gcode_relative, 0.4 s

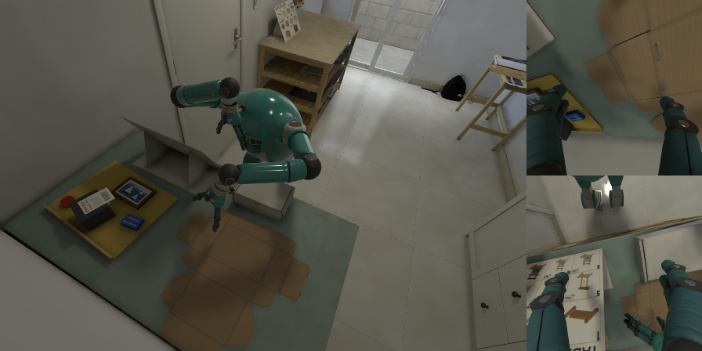R 366 66 1090, 0 0 -100, 0 100 0, 126, tips 0 -75 146, 12 74 147, -12 74 147. L 646 173 950, 31 -27 -91, 31 93 -18, 126, tips 0 75 145, 12 -74 147, -12 -74 147. Base. Camera 975 615 1794, -56 -34 -75, -59 81 7

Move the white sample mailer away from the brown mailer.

T2 G91 G1 X17.7 Y-19.8 Z2.2 A-1.4 B-0.2 C10.9 S126.1
